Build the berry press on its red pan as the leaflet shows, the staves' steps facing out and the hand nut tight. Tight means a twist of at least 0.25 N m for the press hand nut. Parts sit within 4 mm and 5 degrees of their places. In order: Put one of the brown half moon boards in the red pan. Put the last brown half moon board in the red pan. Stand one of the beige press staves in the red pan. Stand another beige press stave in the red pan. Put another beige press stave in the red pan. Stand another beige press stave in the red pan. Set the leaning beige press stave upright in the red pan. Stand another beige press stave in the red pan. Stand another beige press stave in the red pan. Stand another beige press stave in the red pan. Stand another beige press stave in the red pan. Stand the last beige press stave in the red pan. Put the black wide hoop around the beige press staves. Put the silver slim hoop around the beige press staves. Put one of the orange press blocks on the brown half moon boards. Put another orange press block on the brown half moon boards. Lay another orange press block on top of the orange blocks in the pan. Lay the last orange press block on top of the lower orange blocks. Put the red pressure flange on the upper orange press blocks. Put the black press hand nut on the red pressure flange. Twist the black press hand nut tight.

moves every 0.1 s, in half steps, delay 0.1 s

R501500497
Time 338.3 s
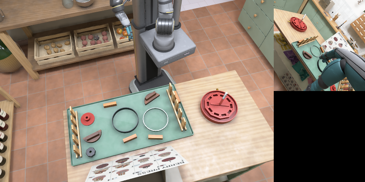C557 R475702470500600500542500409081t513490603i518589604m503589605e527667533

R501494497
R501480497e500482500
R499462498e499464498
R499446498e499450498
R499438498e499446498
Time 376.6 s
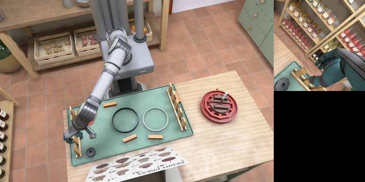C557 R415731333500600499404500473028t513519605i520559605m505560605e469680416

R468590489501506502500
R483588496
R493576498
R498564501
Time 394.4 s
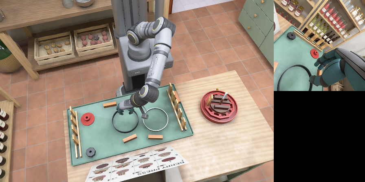C557 R473734367496600503401496512025t512521605i520558606m505558606e520671439

hold
R487488499
R469476497500498500500
R434474491500496500500
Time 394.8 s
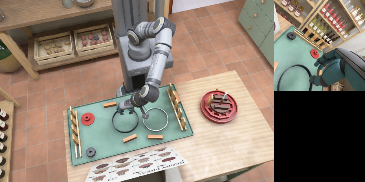C557 R473734367496600503401496512025t512521605i520558606m505558606e520671439

R403482486499494498500
R376492483499492498500
R362498482499490498500
R356500482497488499500
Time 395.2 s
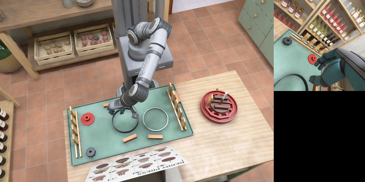C557 R460731365497600503401497509025t512521605i520558606m505558606e514670436

R356500482497486499500
R356500482497484499500
R354500481497480499500
R354500481497478497500
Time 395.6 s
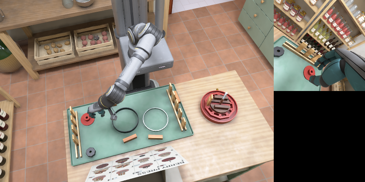C557 R436731362498600503400498502025t512521605i520558606m505558606e503671430

R356502482497476497500
R365518483497476497500
R381540486497478499500
R414568488497484499500
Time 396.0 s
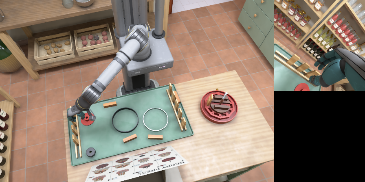C557 R413731359500600502401500490025t512521605i520558606m505558606e487675426

R446586493497488499500
R474594495
R490588497
R497576499
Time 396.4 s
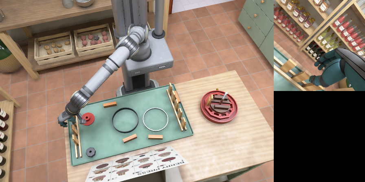C557 R402744358500600501402500482025t512521605i520558606m505558606e478682423

R500560500498500501500
R500538500
hold
hold
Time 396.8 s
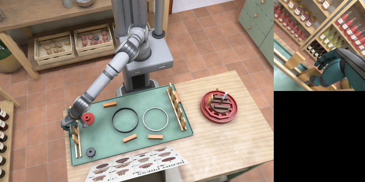C557 R401754358500600500402500482025t512521605i520558606m505558606e478686421

hold
hold
Rt500506500i499497500m498496501
Rm498495500
Rt500507500i499496500m498495499
